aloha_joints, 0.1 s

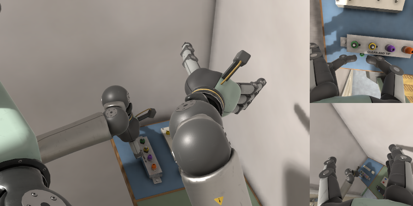R joints 57 46 -9 144 -84 -18 -123, 504 -108 1345, 73 62 -29, 50 -77 -40, 126, tips 0 -75 145, 23 74 147, 0 74 147, -23 74 147. L joints 7 -2 -9 96 67 -88 18, 518 241 801, 23 -1 -97, -23 -97 -5, 20, tips 0 20 129, 23 -101 131, 0 -18 131, -23 -102 130. Torso joints 817. Base. Camera 16 -624 1902, 41 62 -67, 84 -55 1
[0.122, -0.029, -0.154, 1.668, 1.167, -1.532, 0.314, 0.16, 0.000, 0.020, 0.129, 0.023, -0.101, 0.131, 0.000, -0.018, 0.131, -0.023, -0.102, 0.130, 0.991, 0.799, -0.156, 2.516, -1.462, -0.309, -2.153, 1.00, 0.000, -0.075, 0.145, 0.023, 0.074, 0.147, 0.000, 0.074, 0.147, -0.023, 0.074, 0.147, 0.817, 0.000, 0.000, 0.000]

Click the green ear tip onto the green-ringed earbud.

[0.126, -0.026, -0.156, 1.665, 1.167, -1.539, 0.315, 0.16, 0.000, 0.020, 0.129, 0.023, -0.103, 0.129, 0.000, -0.018, 0.131, -0.023, -0.102, 0.130, 0.991, 0.799, -0.156, 2.516, -1.462, -0.309, -2.153, 1.00, 0.000, -0.075, 0.145, 0.023, 0.074, 0.147, 0.000, 0.074, 0.147, -0.023, 0.074, 0.147, 0.817, 0.000, 0.000, 0.000]
